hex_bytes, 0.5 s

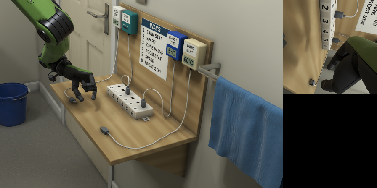R -164 554 1104, 31 47 -83, 94 -2 34, 14, tips 15 26 125, 16 67 126, 6 43 74, -10 40 66. Camera 621, 2 43 90, 100 -6 0

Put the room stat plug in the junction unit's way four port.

8257F47BA7DB8017ECD9B800800800800800800800800800800800800
